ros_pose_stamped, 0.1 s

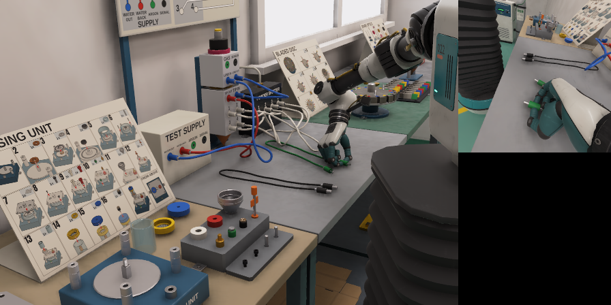R 114 -610 -3, -28 30 -91, 74 67 0, 1, tips 18 35 105, 19 57 106, 6 43 70, -10 40 62, -21 39 56. Base. Camera 377 759 548, 5 -94 -34, -100 -4 -4
pose: {position: {x: 0.1144, y: -0.6100, z: -0.0033}, orientation: {x: -0.397, y: -0.893, z: -0.085, w: 0.192}}
gripper: {position: 0.0009}
thumb: {thumb_x: 0.0177, thumb_y: 0.0345, thumb_z: 0.1050}
index: {index_x: 0.0189, index_y: 0.0575, index_z: 0.1065}
middle: {middle_x: 0.0065, middle_y: 0.0434, middle_z: 0.0702}
ring: {ring_x: -0.0097, ring_y: 0.0403, ring_z: 0.0624}
little: {little_x: -0.0208, little_y: 0.0393, little_z: 0.0560}
base: {forward: 0.0000, left: 0.0000, turn_left: 0.000}

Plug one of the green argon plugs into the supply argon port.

pose: {position: {x: 0.1140, y: -0.6102, z: -0.0012}, orientation: {x: -0.397, y: -0.893, z: -0.084, w: 0.192}}
gripper: {position: 0.0006}
thumb: {thumb_x: 0.0187, thumb_y: 0.0455, thumb_z: 0.1000}
index: {index_x: 0.0209, index_y: 0.0455, index_z: 0.1015}
middle: {middle_x: 0.0065, middle_y: 0.0434, middle_z: 0.0672}
ring: {ring_x: -0.0097, ring_y: 0.0403, ring_z: 0.0594}
little: {little_x: -0.0204, little_y: 0.0400, little_z: 0.0545}
base: {forward: -0.0001, left: -0.0001, turn_left: 0.000}
